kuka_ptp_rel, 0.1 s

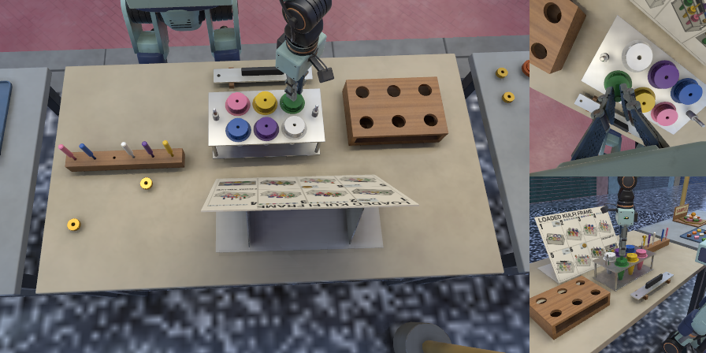R joints -35 28 9 111 -7 41 0, 360 309 161, 0 0 -100, 75 -66 0, 11. Torso joints 406. Base. Camera 866 207 1022, -32 2 -95, 5 100 1

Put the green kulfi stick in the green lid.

PTP_REL {A1 0.00, A2 -0.08, A3 0.00, A4 0.06, A5 0.01, A6 0.01, A7 0.02}
GRIP(23.6)
